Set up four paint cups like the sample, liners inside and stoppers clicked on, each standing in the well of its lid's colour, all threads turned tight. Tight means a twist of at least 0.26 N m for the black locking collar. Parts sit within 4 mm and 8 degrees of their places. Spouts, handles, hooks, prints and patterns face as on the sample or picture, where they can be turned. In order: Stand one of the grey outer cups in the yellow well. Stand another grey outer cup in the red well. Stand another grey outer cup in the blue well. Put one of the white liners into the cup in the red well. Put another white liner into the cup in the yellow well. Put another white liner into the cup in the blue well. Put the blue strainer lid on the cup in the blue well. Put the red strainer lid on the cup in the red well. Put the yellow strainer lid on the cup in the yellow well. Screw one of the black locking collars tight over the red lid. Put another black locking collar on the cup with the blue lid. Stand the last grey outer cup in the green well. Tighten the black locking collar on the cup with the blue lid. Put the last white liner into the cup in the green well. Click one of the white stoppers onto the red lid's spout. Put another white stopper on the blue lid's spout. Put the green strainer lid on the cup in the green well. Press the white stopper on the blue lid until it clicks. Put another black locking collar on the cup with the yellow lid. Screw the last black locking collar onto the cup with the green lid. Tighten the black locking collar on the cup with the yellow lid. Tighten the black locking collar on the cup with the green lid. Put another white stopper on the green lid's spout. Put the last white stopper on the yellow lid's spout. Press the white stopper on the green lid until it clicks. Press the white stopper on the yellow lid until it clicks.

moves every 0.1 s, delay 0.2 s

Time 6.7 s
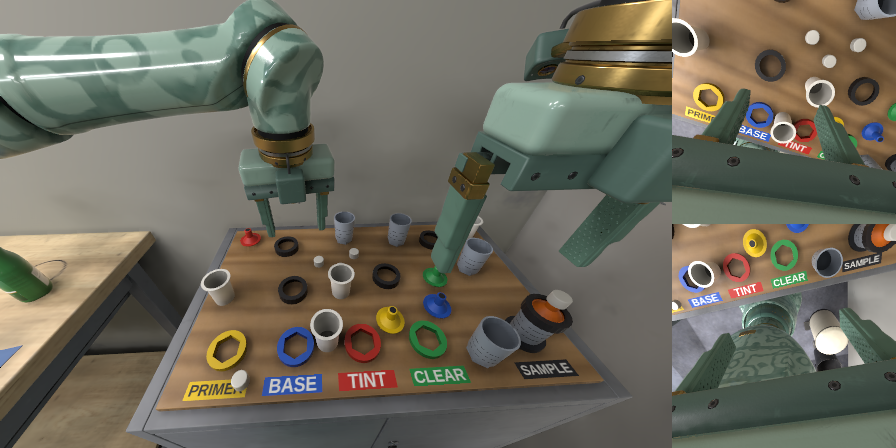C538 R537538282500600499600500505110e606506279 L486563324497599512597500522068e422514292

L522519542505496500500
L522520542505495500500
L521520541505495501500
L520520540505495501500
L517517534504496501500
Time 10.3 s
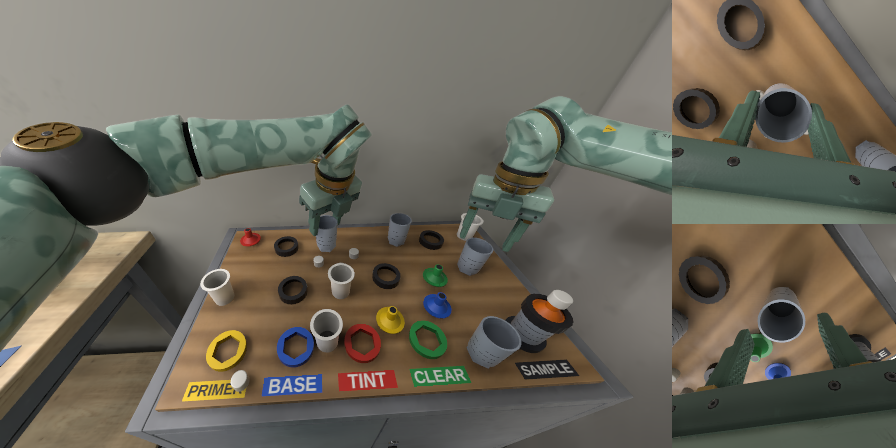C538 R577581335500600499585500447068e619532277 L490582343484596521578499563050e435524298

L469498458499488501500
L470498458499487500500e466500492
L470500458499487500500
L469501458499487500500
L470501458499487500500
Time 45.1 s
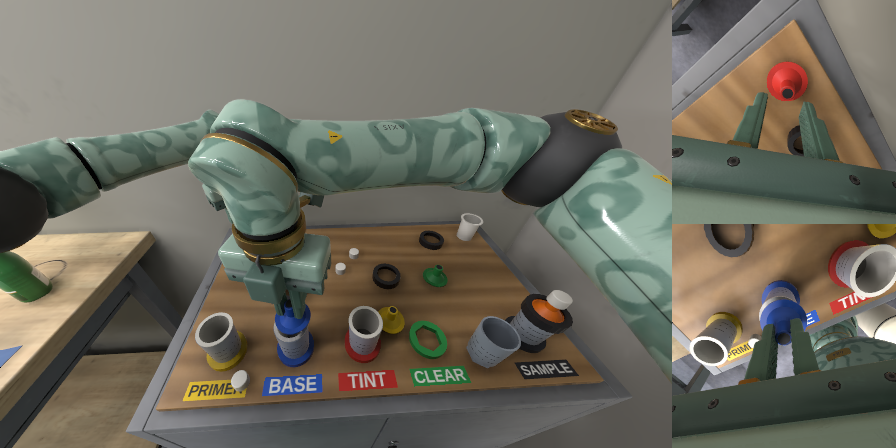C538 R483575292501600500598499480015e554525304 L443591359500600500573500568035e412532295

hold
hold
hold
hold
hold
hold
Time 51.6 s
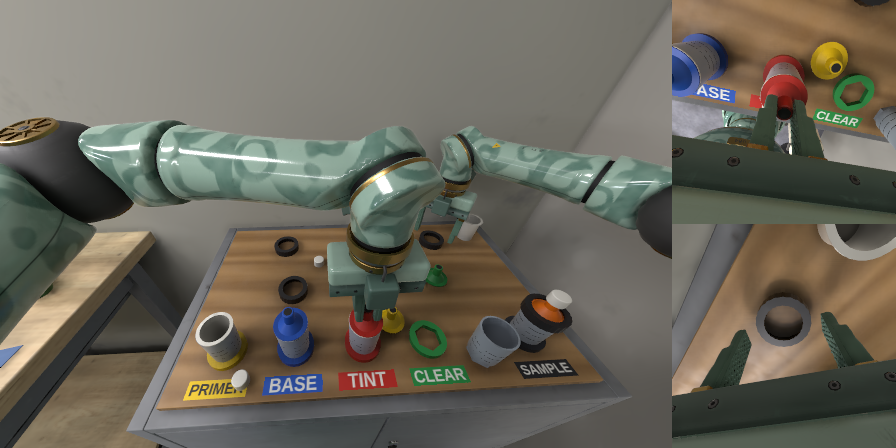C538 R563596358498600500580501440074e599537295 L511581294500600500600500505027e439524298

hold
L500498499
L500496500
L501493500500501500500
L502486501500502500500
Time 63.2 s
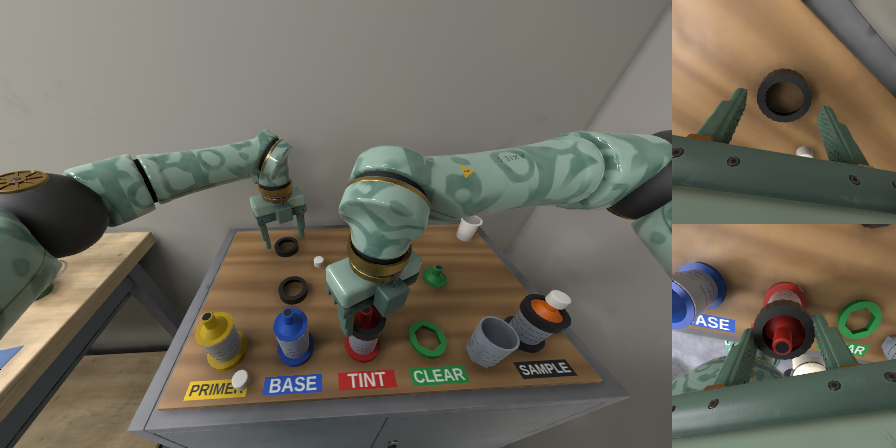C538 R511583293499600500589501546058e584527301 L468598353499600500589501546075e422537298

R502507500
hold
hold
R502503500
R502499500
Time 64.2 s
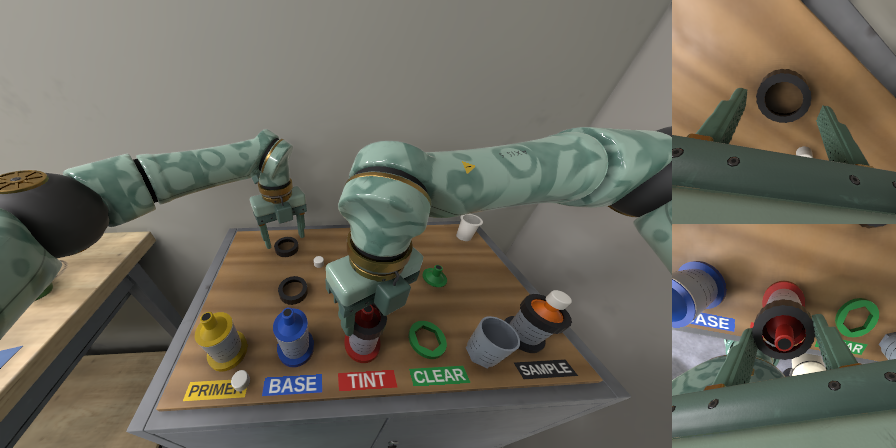C538 R511582293500600500589500546058e583526300 L468597353499600500589501546075e422537298

hold
R500500500
R501502500
hold
R500502499
hold
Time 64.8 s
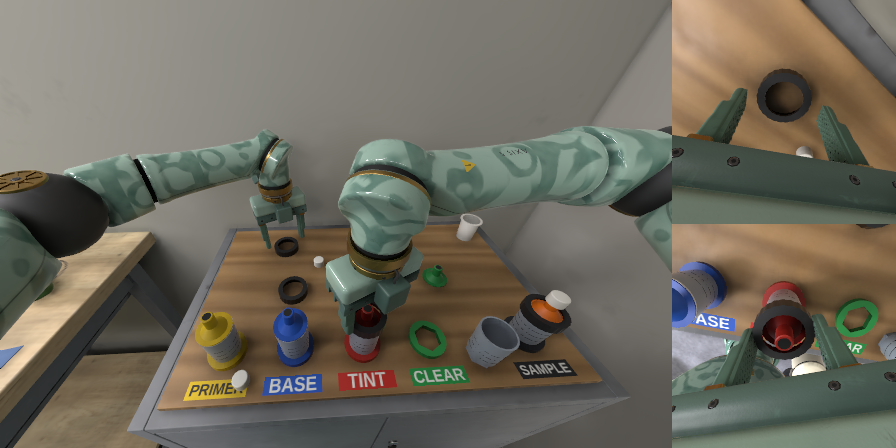C538 R512582294500600500589500546058e584526300 L468598353499600500589501546075e422537298

hold
R500500499
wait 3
R500501499
hold
hold
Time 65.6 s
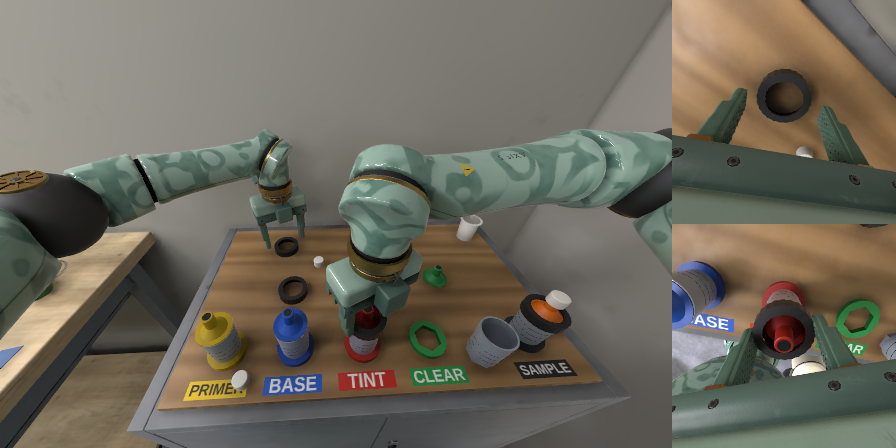C538 R511583293500600500589500546058e583527300 L468598353499600500589501546075e422537298

hold
R499502500
R499504500
R499504499
R500503499
hold
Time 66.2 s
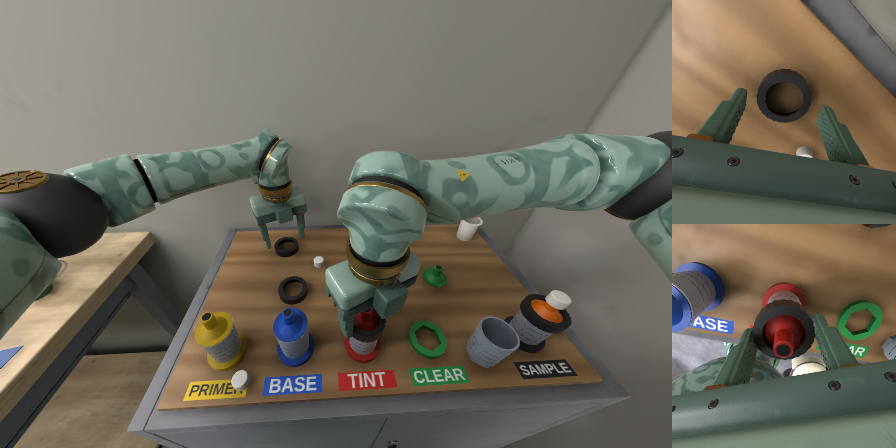C538 R511585293500600500589500546058e583528301 L468598353499600500589501546075e422537298

hold
hold
Re499495499
Re499483496
Re498474494
Re496470491
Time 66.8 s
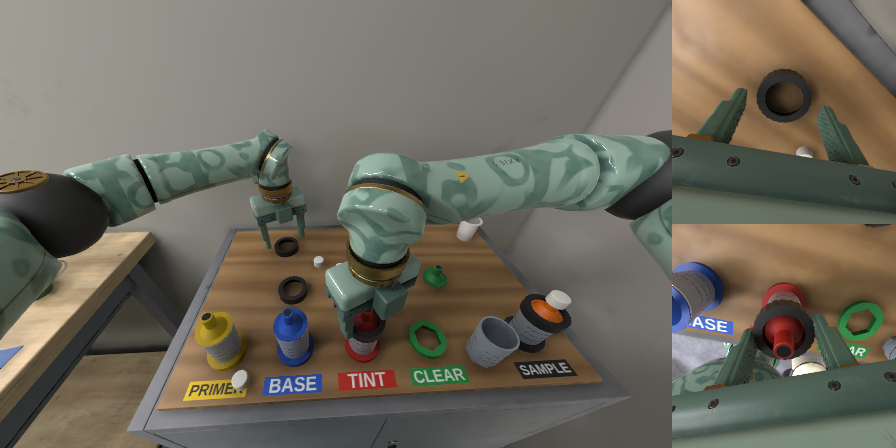C538 R511584293500600500589500546058e583524300 L468597353499600500589501546075e422537298

R501502499e495468489
Re494471489
hold
hold
hold
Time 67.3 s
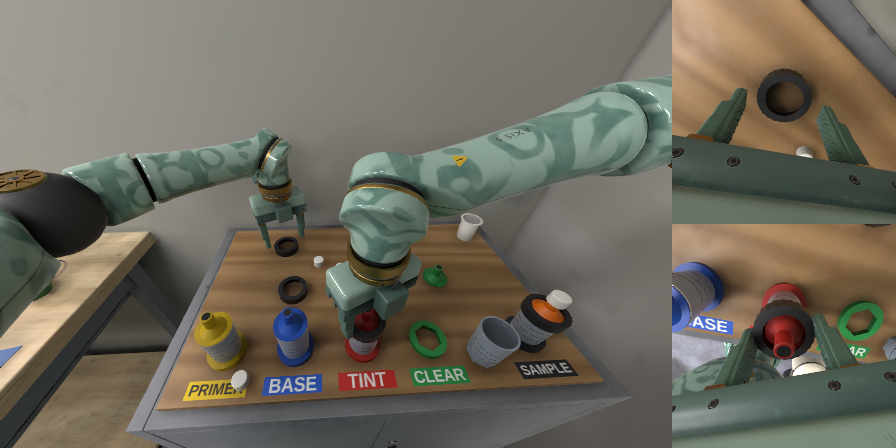C538 R511584293499600500589500546058e581510295 L468597353499600500589501546075e422537298

hold
R500502500499514500500
R500502500499529500500
R500503500500541500500
R501503499500549499500e498501501
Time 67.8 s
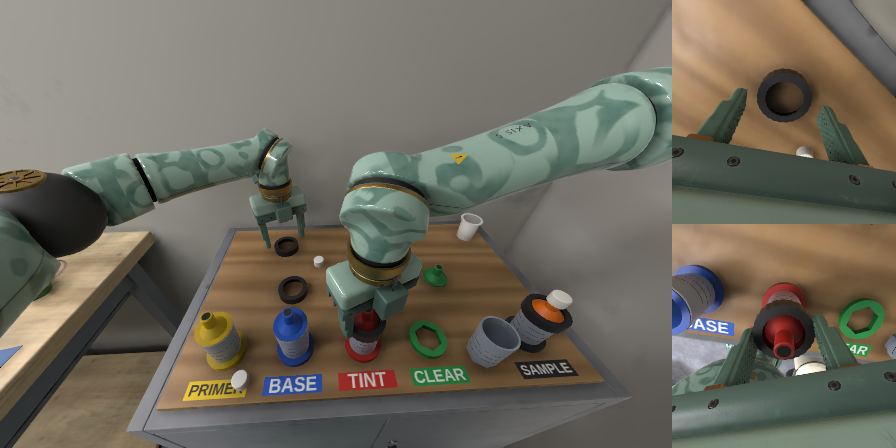C538 R511584293500600499594501533058e581510295 L468597353499600500589501546075e422537298

R501503500500552499500
R501503500500553499500
R501503500500553500500 L501500500
R501503500500553499500
R501503500500553499500
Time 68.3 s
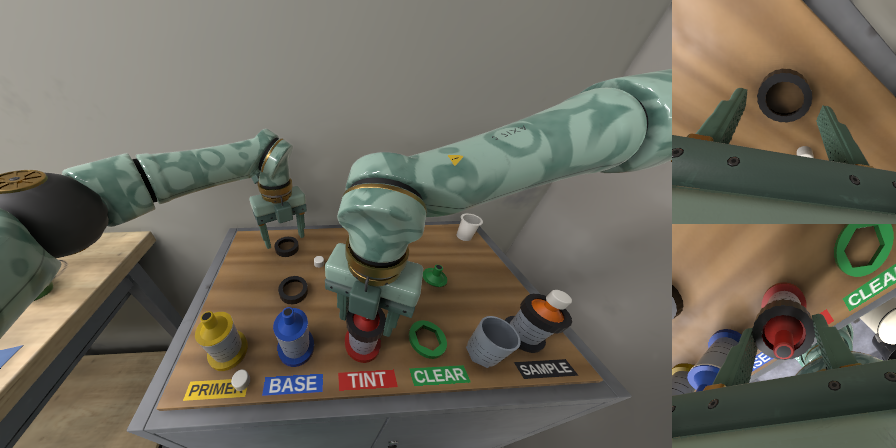C538 R511585294500600499583499444058e581511296 L468597353499600500589501546075e422537298

R501504500500553499500
R501504500500553499500
R502503500500553499500e500503501
R502503500500553499500
R502504500500554499500
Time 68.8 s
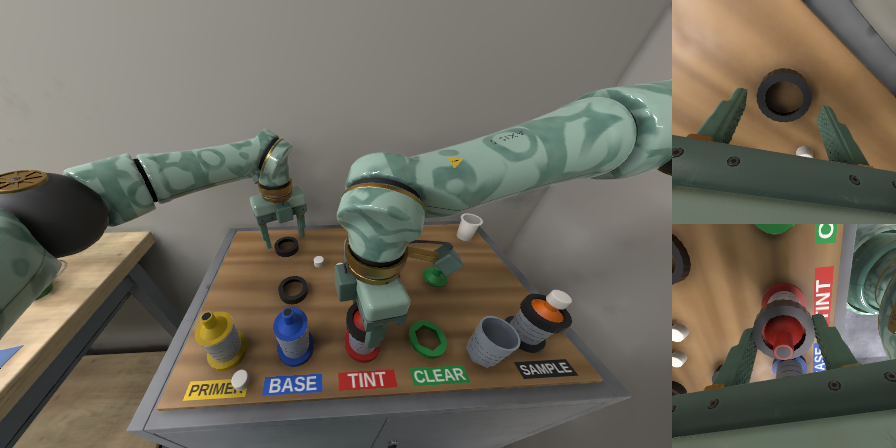C538 R511585294500600499498499400058e581513297 L468597353499600500589501546075e422537298

R502504500500554499500
R502504499500553499500
R502504499500553499500
R502503499499553499500
R502503499499553499500
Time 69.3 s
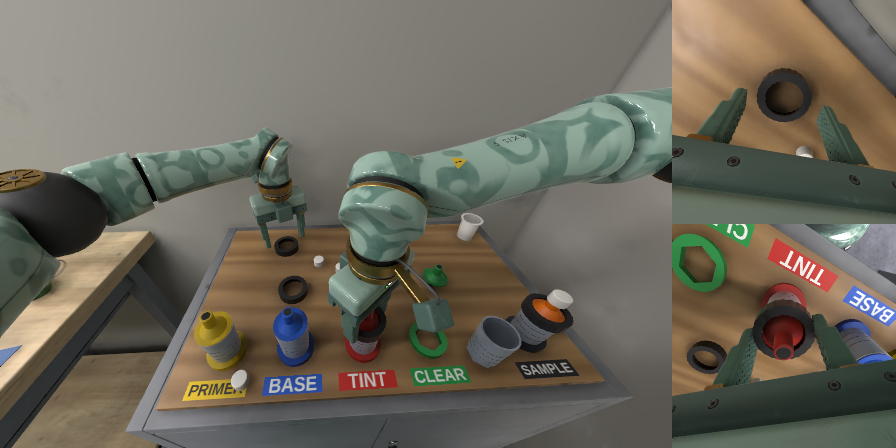C538 R511584293500600499415499448058e582516297 L468597353499600500589501546075e422536298

R501503499499553499500e500505502
R501503498499553499500
R501503498499553499500
R501503498499553500500
R501503498499550500500
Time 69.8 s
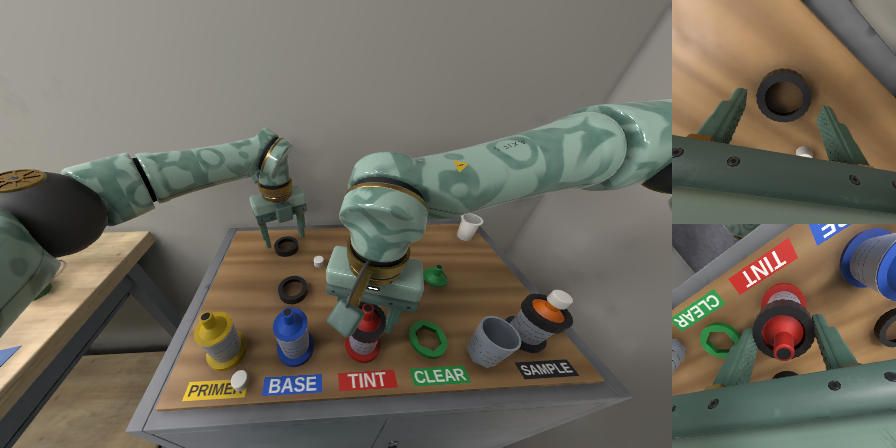C538 R511585294500600499410500544058e583519298 L468597353499600500589501546075e422536298

R501503498499537500500
R500503499499522499510
R500503499499511499500
R500501499499502500500
R500499499500489501500
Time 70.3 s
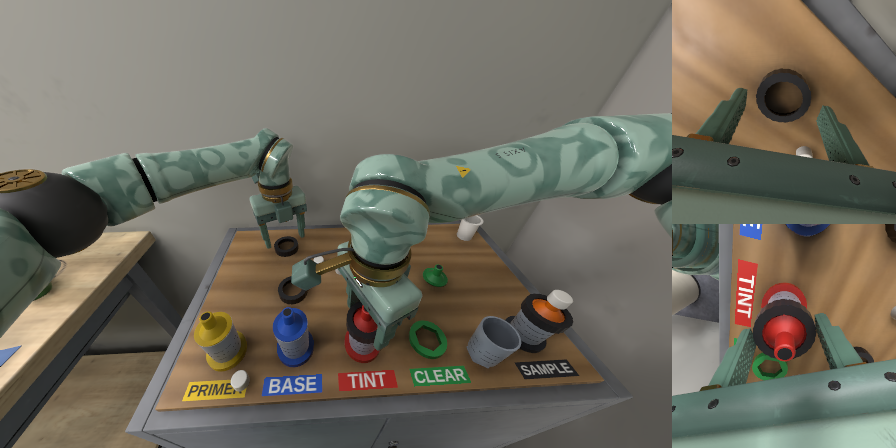C538 R511586293500600499458501591068e583522299 L468597353499600500589501546075e422536298

R500499499500477501500
R500500499500464500500
R500500500500454500500
R500499500500450500500
R500499499500449500500
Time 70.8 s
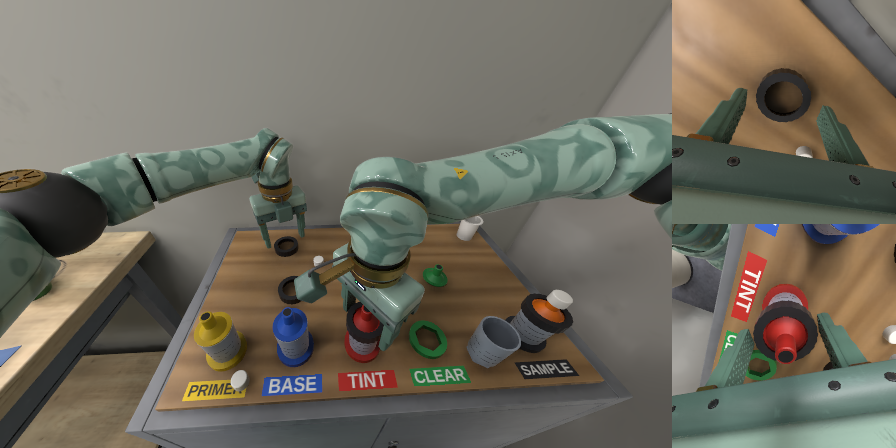C538 R511586293500600498425501566068e583520299 L468597353499600500589501546075e422536298

R501499499500449500500
R500500500500449500500e498490497
R500500500500449501500
R500499499500448500500
R500499499500448500500
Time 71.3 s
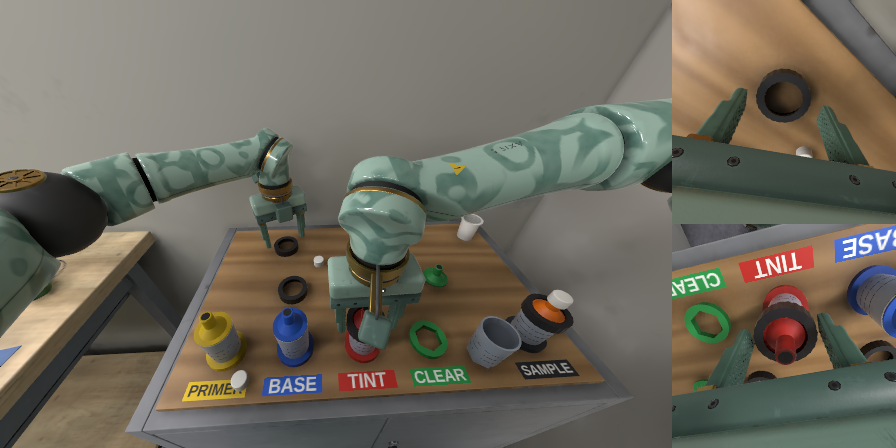C538 R511585293501600498403500474068e582516297 L468597353499600500589501546075e422536298

R500500499500449500500
R500499500500449500500
R500499500499449500500
R500499500499449500500
R500500500500449501500
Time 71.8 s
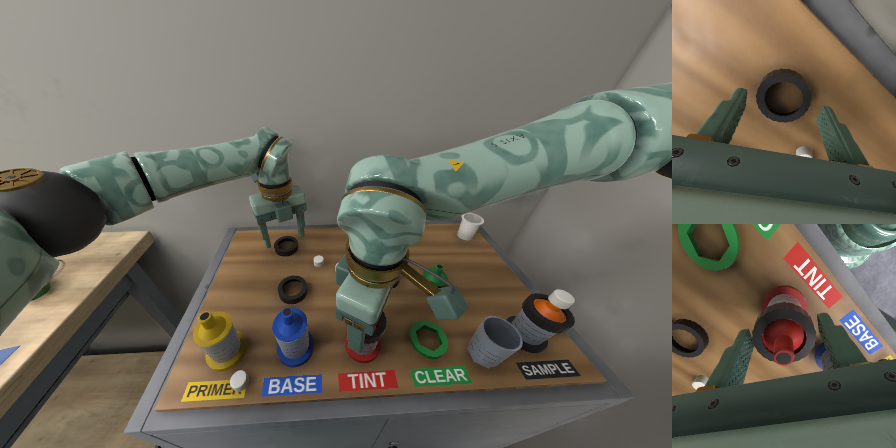C538 R511585293501600499468499405068e581513296 L468596353499600500589501546075e422536298

R500500499500449501500
R501499499500449500500
R500499499500449500500
R500499499500449500500
R500499500500448500500e499494498
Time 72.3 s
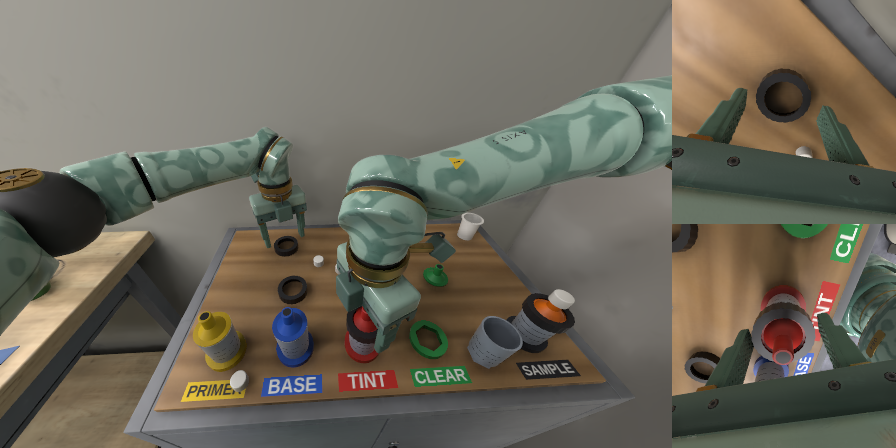C538 R512585293501600500561499421068e581511296 L468596353499600500589501546075e422536298

R500499500499448500500
R500500499499449500500
R500500499500450501500
R500499500500457501500
R500499500500466500500
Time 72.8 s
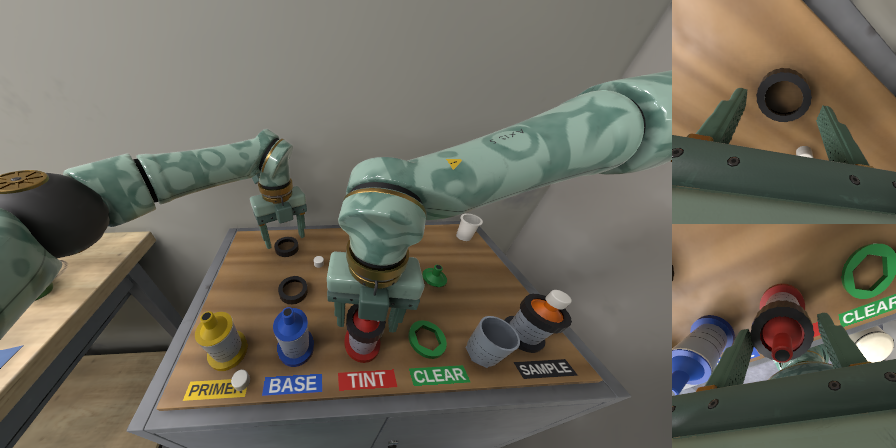C538 R511586293500600499600500507068e581510295 L468598353499600500589501546075e422537298

R500499499500481500500
R500499499500494500500
hold
hold
R499500500500500500483
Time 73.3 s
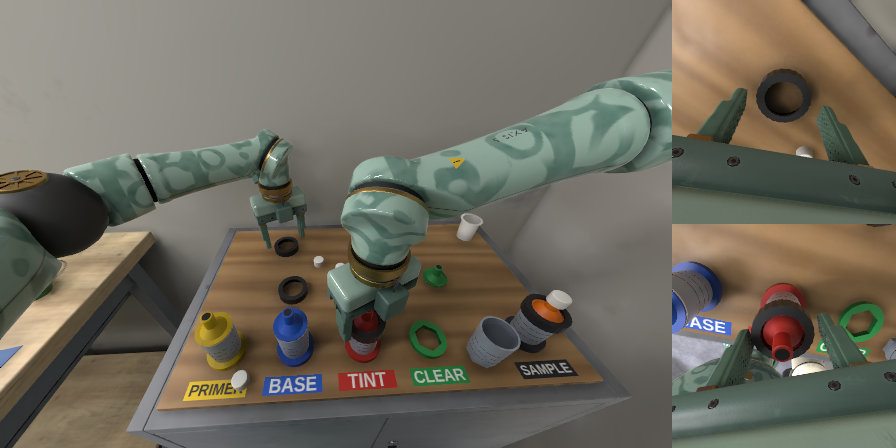C538 R511585293500600499588501547068e581510295 L468597353499600500589501546075e422537298

hold
R500500499
hold
R500500499500503500500
R500500499500514500490
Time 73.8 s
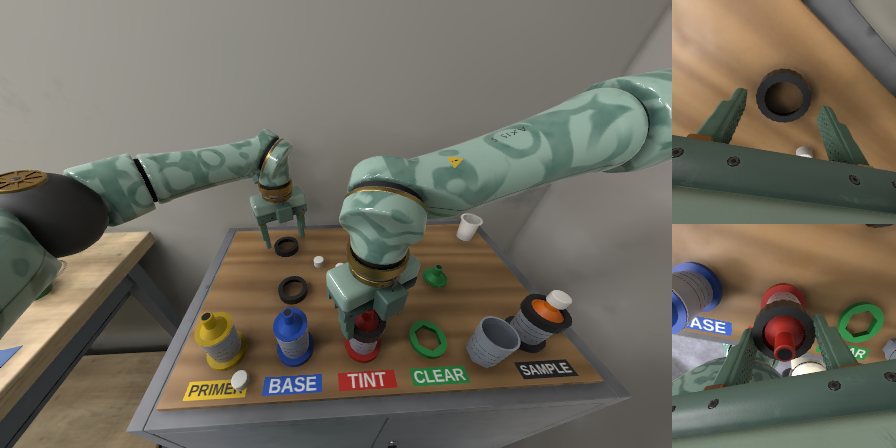C538 R511585293500600499588501547058e581510295 L468597353499600500589501546075e422537298

R500501499500526500500
R501501500500537500500
R501502500500545500500
R501502500500548499500e499501501
R501502500500549499500
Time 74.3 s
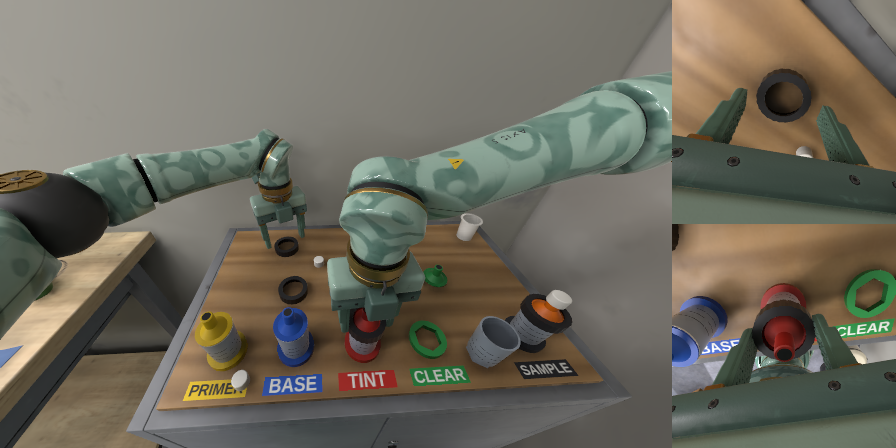C538 R511586293500600499600500494058e581511296 L468597353499600500589501546075e422537298

R501502500500549499500
R501502500501549499500
R501502500501550499500
R501502500501550499500
R502502500500549499500
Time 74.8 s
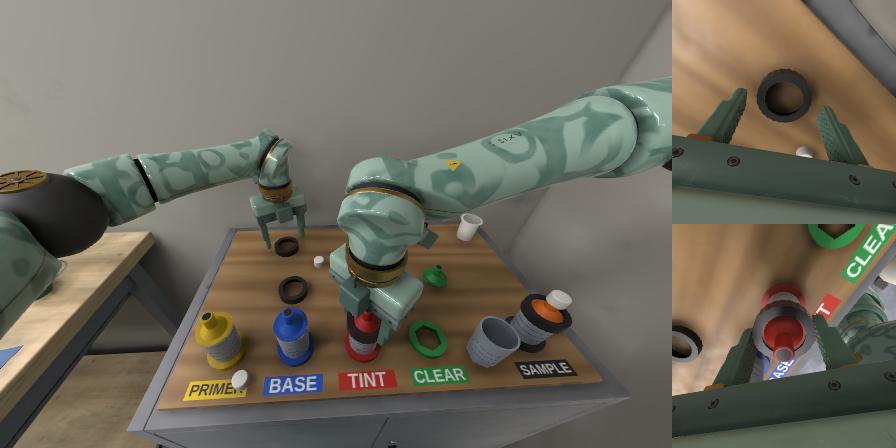C538 R511586293500600499554499416058e581513297 L468597353499600500589501546075e422537298

R502502500500547499500e499503501
R502502500500538499500
R501502500500529499500
R501502499500517499490
R501501499500508499490
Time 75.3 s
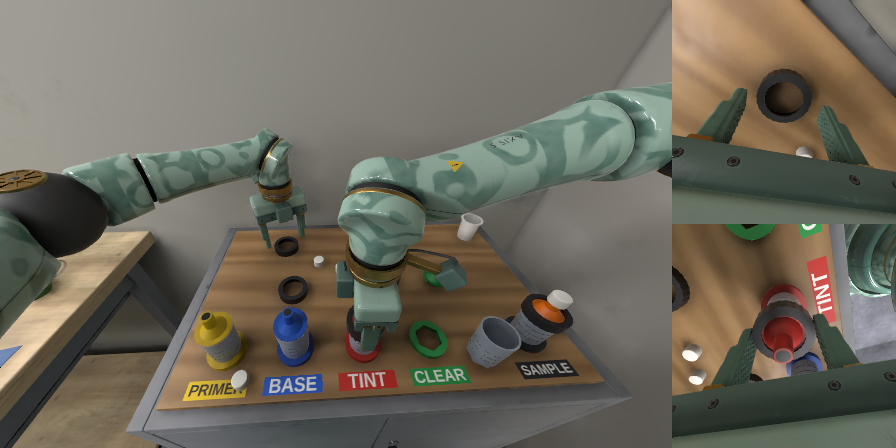C538 R511586293500600499488499401059e581514297 L468597353499600500589501546075e422537298

hold
hold
hold
hold
R500501500499503500515 L500502499
L500505500
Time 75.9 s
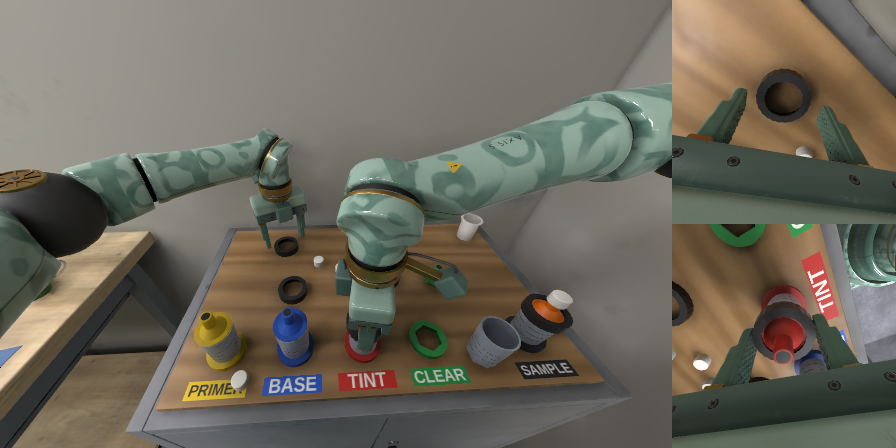C538 R511586293501600499483500401058e581514297 L468597353499600500589501546075e422537298

L500510500
L500513499
L500511499
R500499499 L500507500500500499460
R501496499500499500500 L500503500500500499460
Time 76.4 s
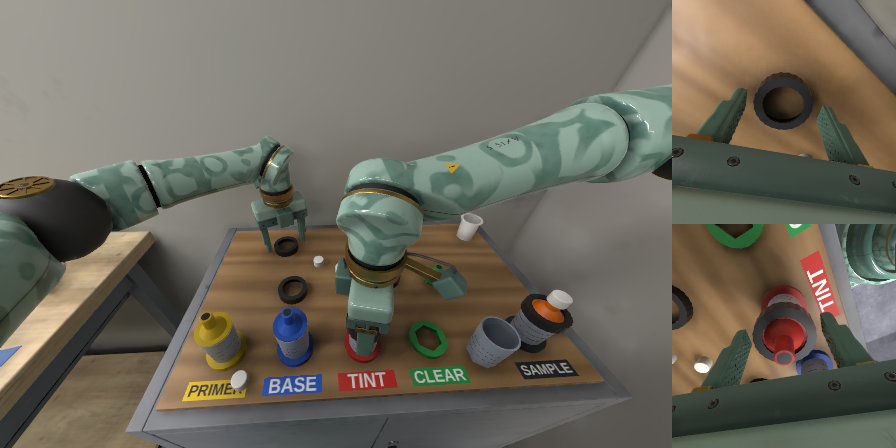C538 R511586293501600498481499402073e581514297 L468602353499600500589501546075e422540298

R502492499501498500500 L500501499500500500460
R507485499501495501500 L500501499500500500490
R513480499500491501494 L500500499500500500490
R525482498500487502500 L500497499500499500490
R537487496500484502500 L500492499
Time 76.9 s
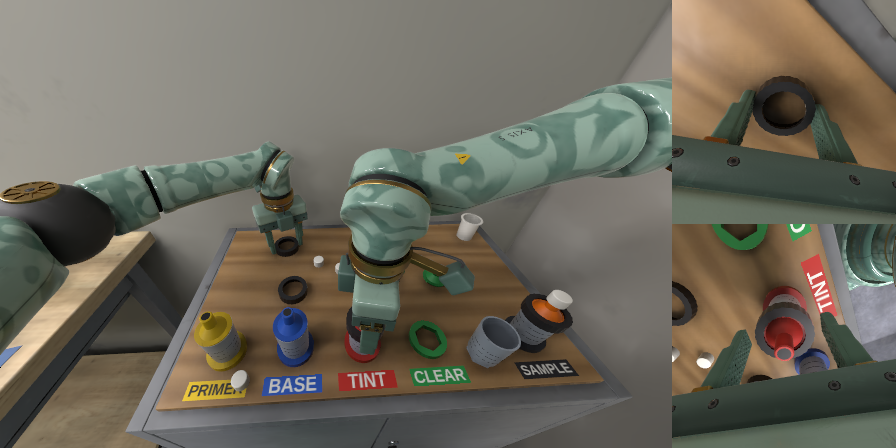C538 R514581293500600499486499401072e585511294 L468603353499600500589500546059e422540298

R545493495499482502500 L501481496501497500500
R548498495499482502500 L502472491500496500500
R549502494500482501500 L504465481500493500500
R549505494499482501500 L507462471500491500500
R547506495499482501500 L509465462500489500500
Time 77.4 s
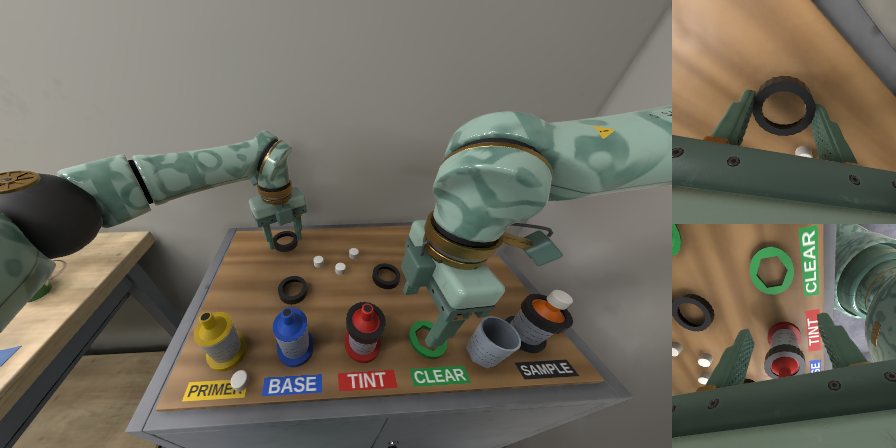C538 R536577291496600498518499402067e611515279 L468594350500600501586500551059e419533297

R544507495499482501500 L511472455499488500500e485489493
R535507496499484501500 L511478451499488500500
R524506497499487501500 L511482450499488500500
R513504498499492500500 L512486448499488500500
R506503499500496499500 L512489447498488500500
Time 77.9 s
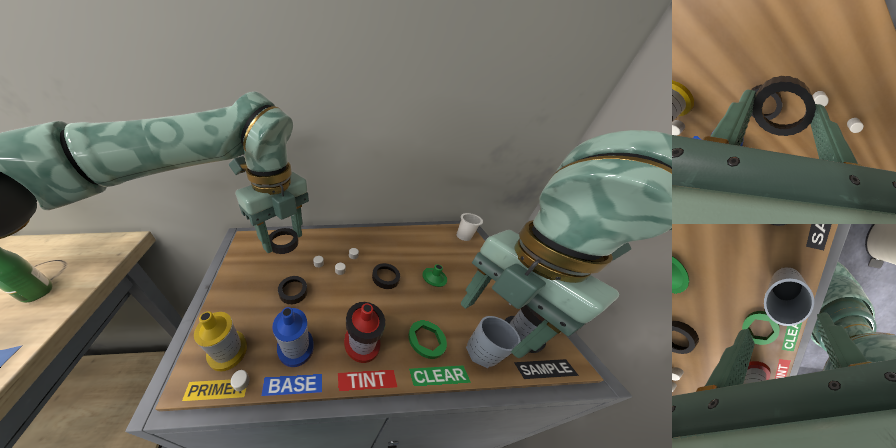C538 R558580289492600495549499413067e628525260 L474578328500600502573499568059e410526293

R502501500500498499500 L512492448499487500500
R500500500 L512495449499487500500
L511500455499488500500
L508506464499489500500
L505514479499492499500e503517505
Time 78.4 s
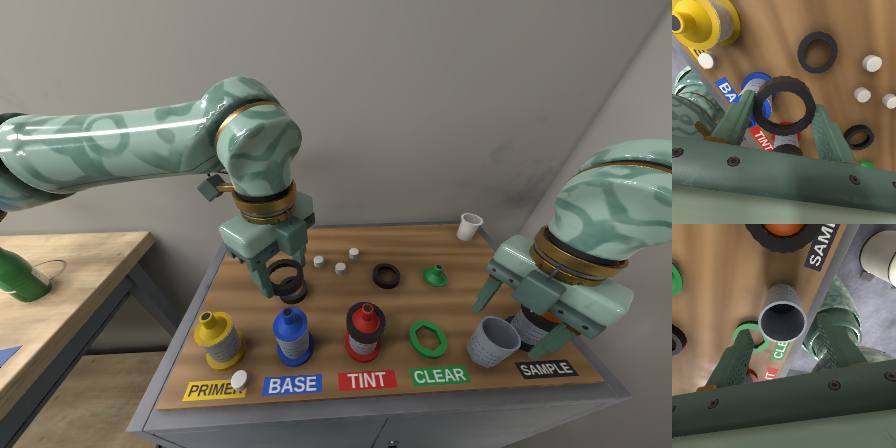C538 R560581288493600494554499416067e629526260 L480573300500600501555499584059e410526292

L502520491499496499500
L501518497499498500500
L501511500
L500505499
hold
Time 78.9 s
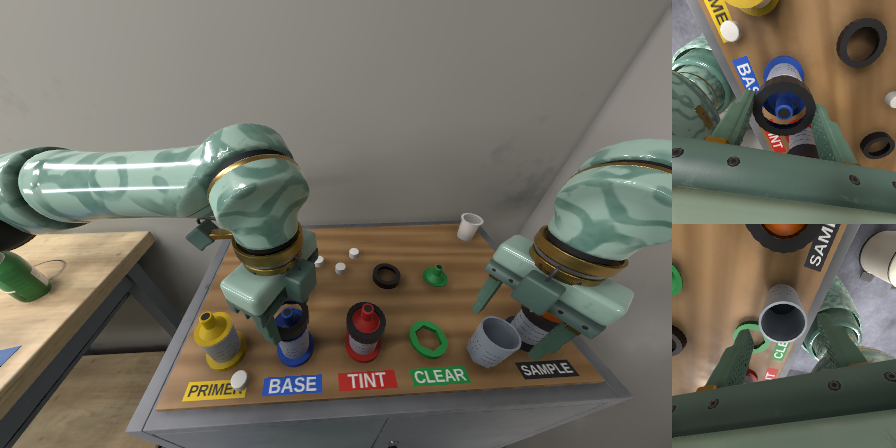C538 R560581288493600494554499416067e629526259 L482581292500600500546500589059e411533294

hold
hold
L500502500
L500503500
L500503500
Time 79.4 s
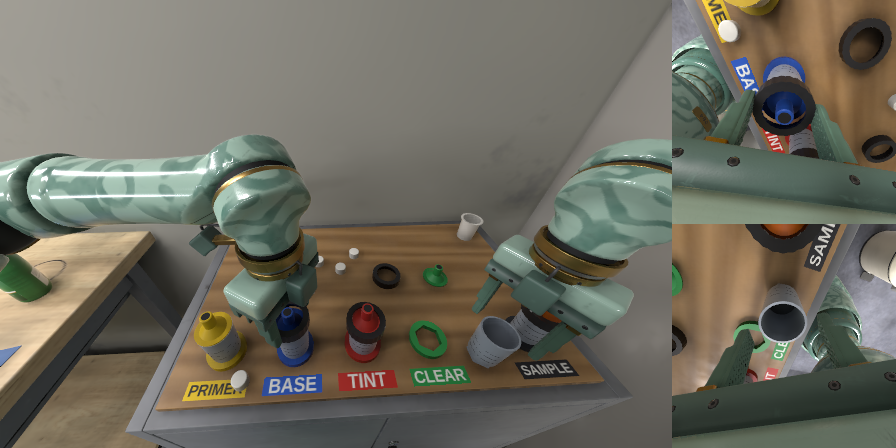C538 R560581288493600494554499416067e629526260 L482582292500600500546500589059e410533294

L500503500
hold
L500501499
hold
hold
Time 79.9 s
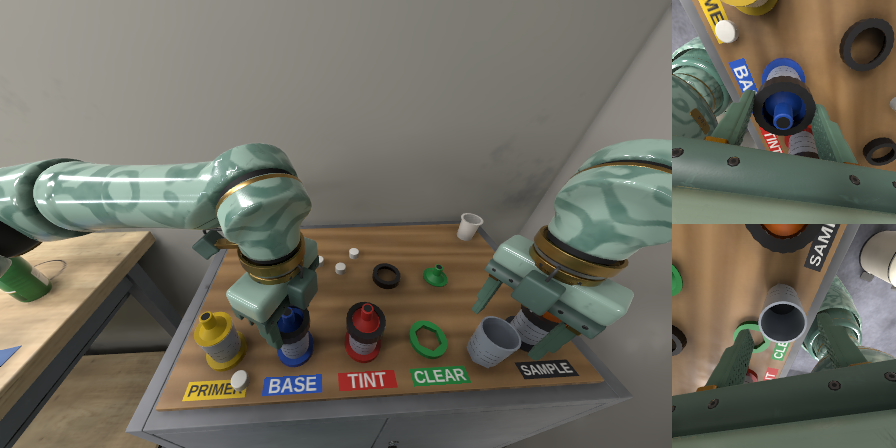C538 R560581288493600494554499416067e629526259 L482584292500600500546500589059e410534294

hold
L500502499
L500504498
L500504499
L500503500
hold
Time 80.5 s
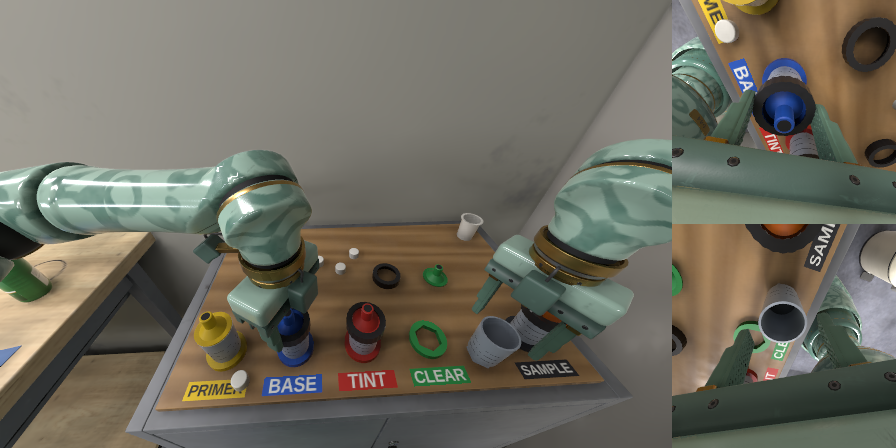C538 R560581288493600494554499416067e629526259 L482585292500600500546500589059e410535294

hold
R500501500e500497499 L500502500500513500500
R500504500 L500502500500527500500
R499507500501500500500 L500502500500538500500
R499510500501500501500 L500503500500546500500
R500513500 L500503500500549500500
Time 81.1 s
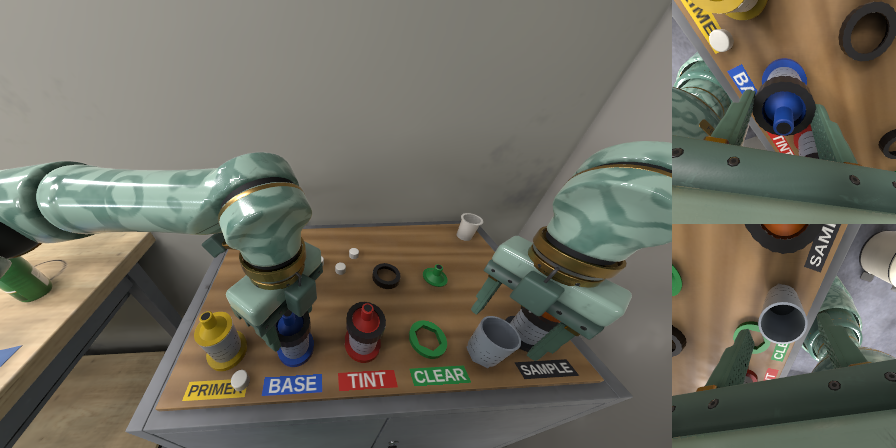C538 R560583289493600494554499416067e629526260 L482585292500600500568500573059e410533294

R500513500 L500503500500549500500
R500510500 L500503501500549500500e499495499
R500505500500500500476 L500503501500549500500
R500502500 L500503500501549500500
L500503500501547500500
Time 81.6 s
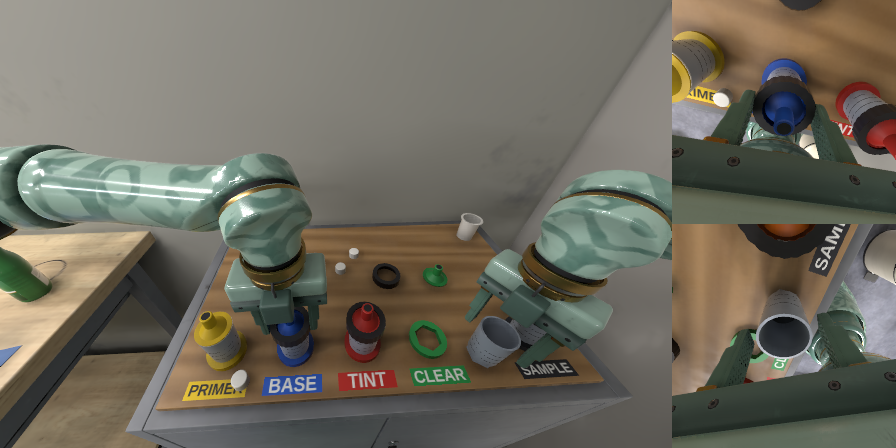C538 R560589289492600495554500416067e629528260 L482585292500600500600500491059e410527293

L500503501500535500500
L500503501500521500510
L500503501500510500500
R500500500500500500490 L500501500500501500500
L500499500501489500500
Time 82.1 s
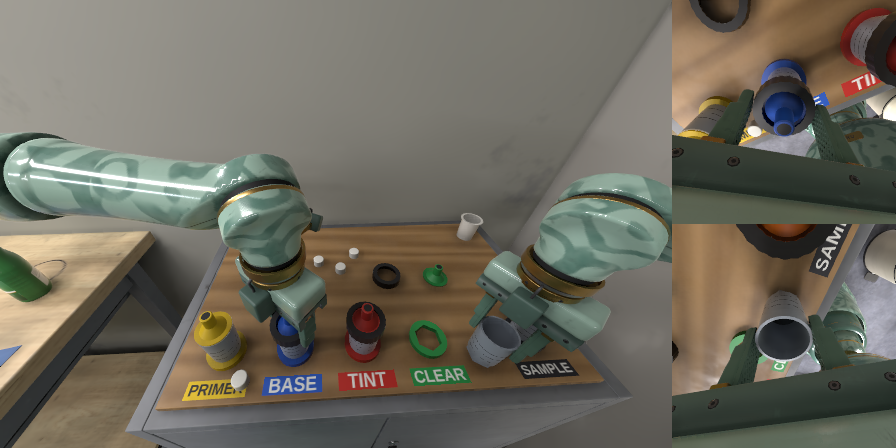C538 R560589289492600495554500416051e629528260 L482586292500600500575500433069e410524292

L500499500501478499500
L500499500500465499500
L500499499500454500500
L500499499500449500500e501513503
L500500500500449500500
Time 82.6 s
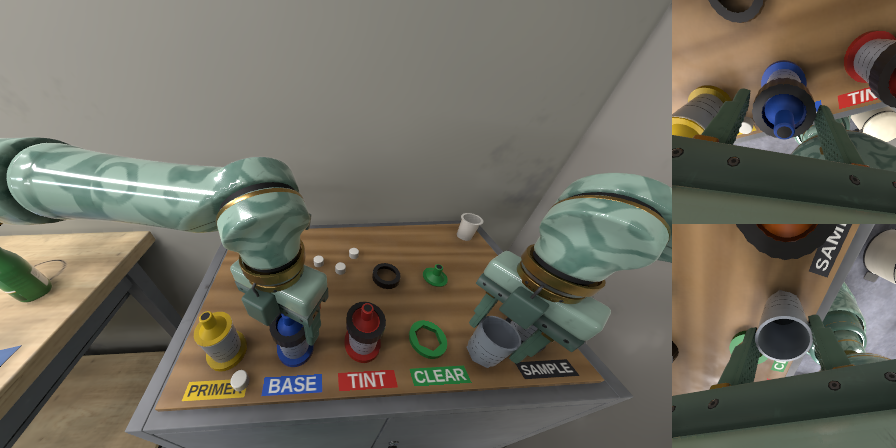C538 R560589288492600495554500416050e629528260 L482586292500600500595500469069e410526293

R500497499 L499500500500449500500
R498494500 L500500499500449500500
R491489502500499500500 L500500499500449500500
R483486504 L500499500500449500500
R471487508500499500500 L500499500500449499500e500513501
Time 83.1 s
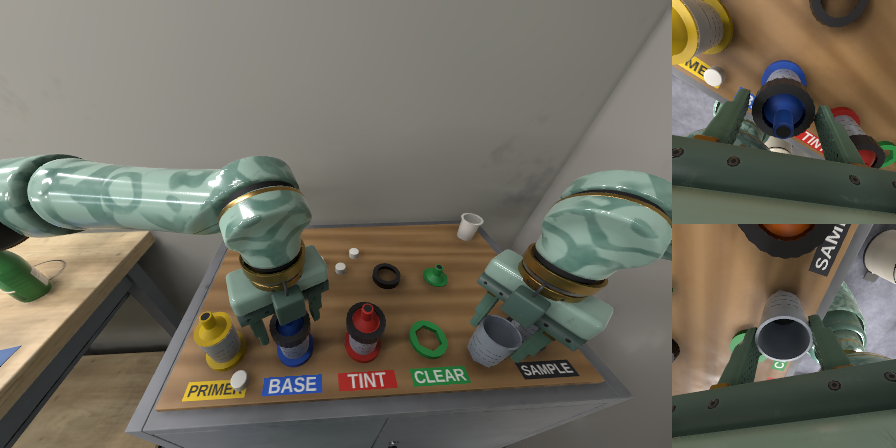C538 R559587289492600495554500416050e628526262 L482586292500600500579500562069e410533294

R463490510500498500500 L500500500501449500500
R464495510 L499500499500449500500
R470501508 L500500499500450500500e501517502
R482504505500499501500 L500500499500450500500
R492505502 L500500499500449500500
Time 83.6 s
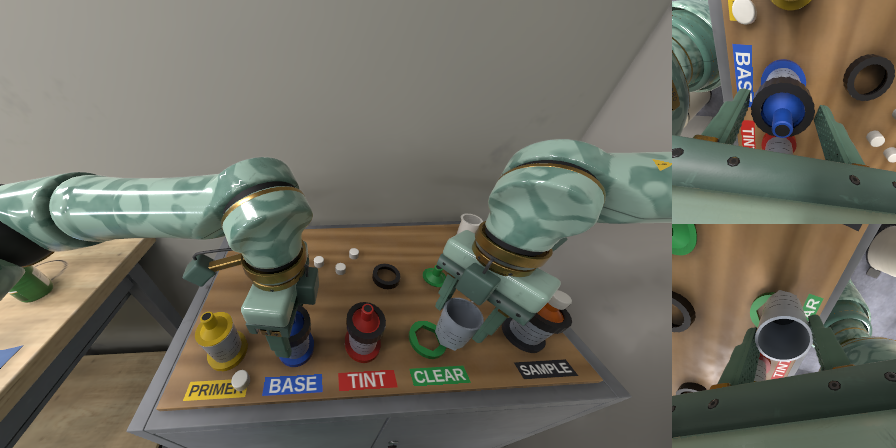C538 R543583294493600494556499417050e614519278 L482586292500600500493500600069e411541295

R498504499 L501499499500449500500
L501499499500449500500
L500500500500449500500e504516501
L499500500500449500500
R500499500 L500500499500449501500e502507500
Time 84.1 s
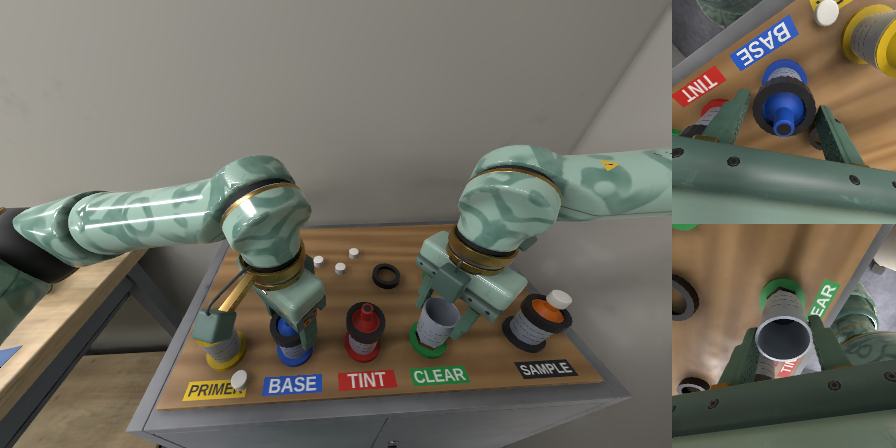C538 R539584294493600494557499418050e613519280 L482586292501600500413501550069e412549295

L500499499500450501500e501499500
L500499499500450500500e500498500
L500500500500449500500e500500500
L500500500500449500500e501500500
L500500499500449500500e500499500
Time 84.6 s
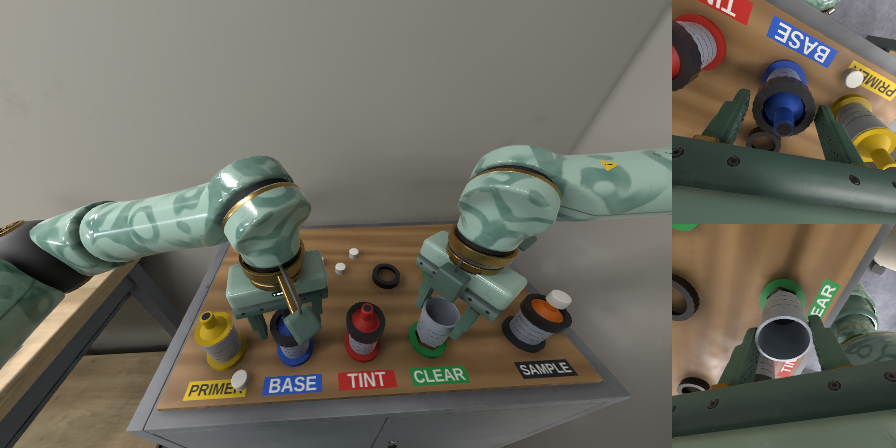C538 R539584295493600494557499418050e613519280 L482586292500600500410500456069e413550295

L500499499500449500500e500499500
L500499500500450500500
L500500499500457500500e501502500
L500500499500466500500
L500499500500481500500e500498500
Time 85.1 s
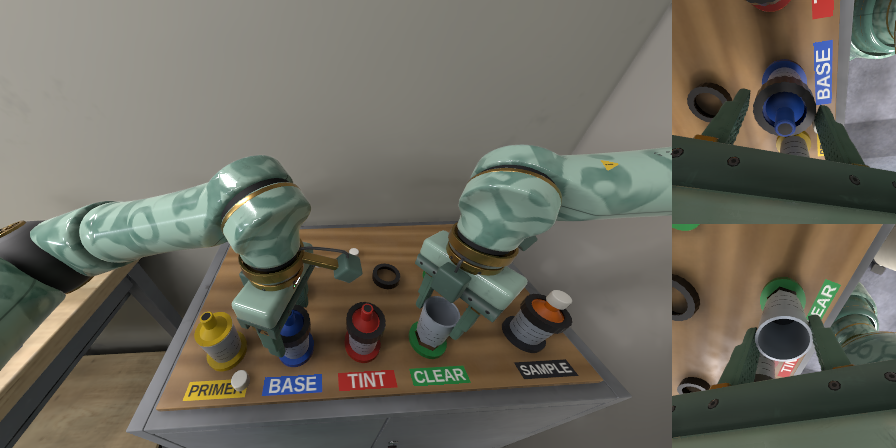C538 R539585295493600494557499418050e613519280 L482586292500600500484501401069e413551295

L500499500499494500500
hold
L500500499
L500500499500500500482
R500502499501501500500
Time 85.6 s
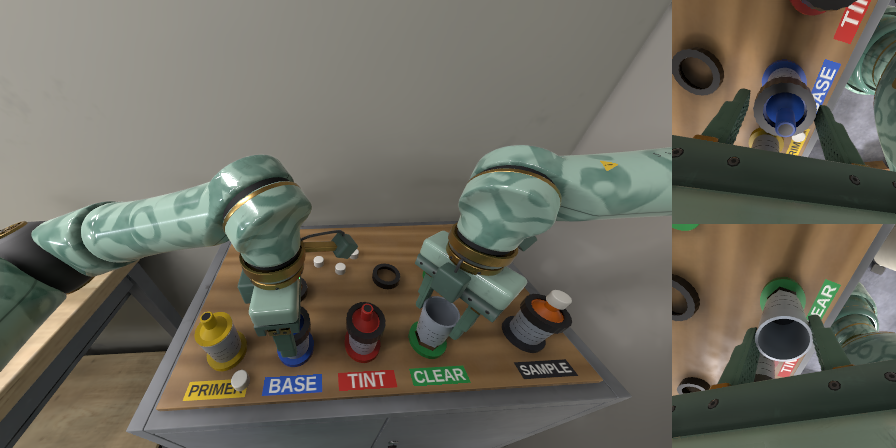C538 R539585295493600494557499418050e613519280 L482586293500600500509500400069e413551295

R500504499 L500500500501503500500
R500505500 L500500500501515500500
R500505500 L500500500500528500500
R500505500 L500501500500540500490
R500505499 L500501500500548500500
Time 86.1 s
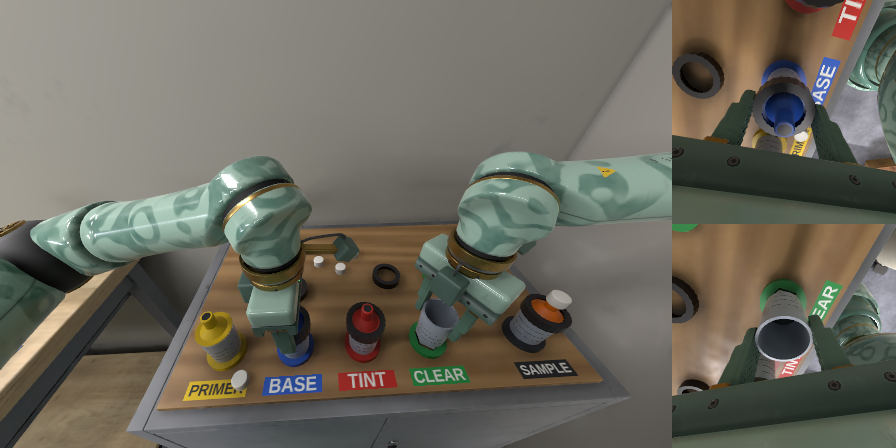C538 R539587295493600495556500417050e613520280 L482586292500600500493500400058e412549295

R500505499 L500501500500551500500
R500504500500500500517 L500502500500552500500
L500502500501552500500
L500502500501552500500
L500502500500552500500
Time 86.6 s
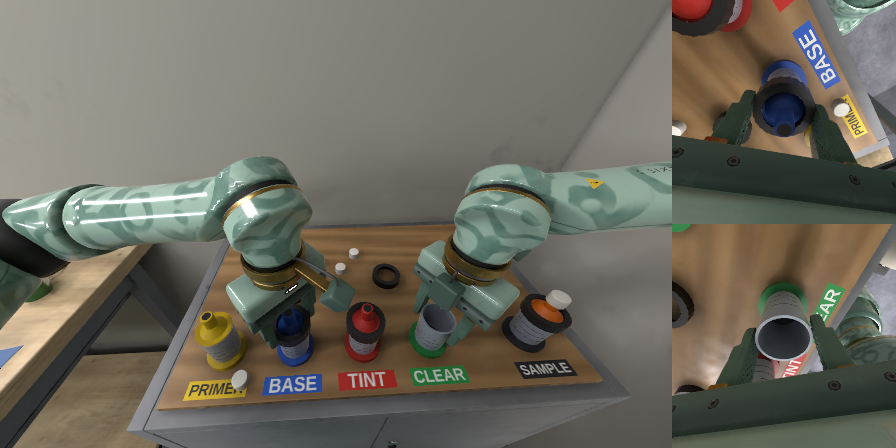C538 R539589295493600495556500417067e613521281 L482587292500600500416500446058e411540295

L500502500500552500500
R501496500 L500502500500552500500e499491499
R501492501 L500502500500552500500
R502484503e502490494 L500502500500552500500
R505477507500501500496 L500502500501552500500
